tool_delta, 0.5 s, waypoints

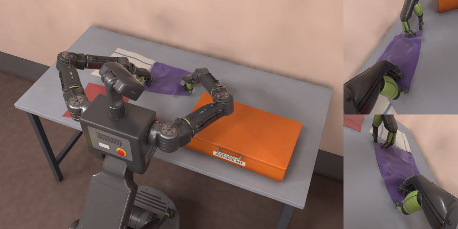R 53 1546 1579, -2 100 -1, -52 0 86, 24, tips 15 27 124, 21 66 126, 4 66 126, -13 67 122, -27 69 109. L -185 1546 1627, 2 100 -3, -86 1 -51, 23, tips 15 -28 125, 21 -66 126, 4 -66 125, -13 -67 121, -27 -69 109. Base. Camera 1562, -2 74 67, 100 2 0

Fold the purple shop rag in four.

R501500503500500500494t500505500i500494500m500496499r500495500l500495500 L500501504500500500494t501494500i500506500m500505500r500505500l500505500 B500500500
